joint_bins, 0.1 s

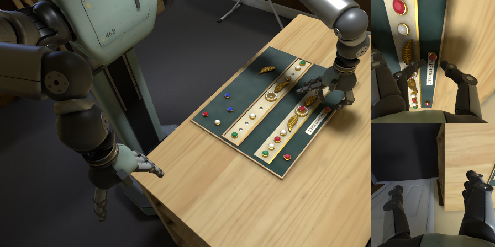R joints -39 135 40 106 -71 30 51, 510 -327 263, 0 0 -100, 0 100 0, 126, tips 0 -75 145, 23 74 147, 0 74 147, -23 74 147. L joints 95 26 -124 50 -67 24 -62, 676 337 58, 0 0 -100, 100 1 0, 29, tips 0 25 145, 23 -101 131, 0 -23 147, -23 -103 129. Torso joints 724. Base. Camera 849 -377 822, -51 36 -78, 71 69 -15

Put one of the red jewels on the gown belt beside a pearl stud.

128 128 128 128 128 128 128 255 128 128 128 128 128 128 128 128 128 128 128 128 125 127 128 126 130 128 128 59 128 128 128 128 128 128 128 128 128 128 128 128 128 128 128 128
